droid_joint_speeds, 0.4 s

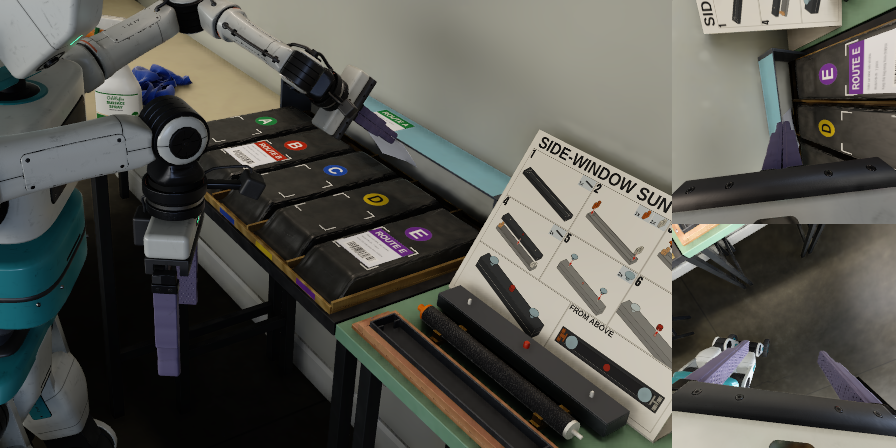R joints -11 123 30 108 -54 93 -149, 365 -352 1151, 0 0 -100, 0 -100 0, 128. L joints 118 43 -119 95 56 -73 3, 663 356 1108, 67 42 -61, -49 -37 -79, 0. Torso joints 385. Base. Camera 509 -1173 1780, 4 87 -50, 100 0 7

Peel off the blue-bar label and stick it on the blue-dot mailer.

[0.00, 0.00, 0.00, 0.00, 0.00, 0.00, 0.00, 0.00, 0.17, 0.68, -0.10, 0.48, 0.13, -0.03, -0.30, 1.00, 0.000, 0.000, 0.000, 0.000]
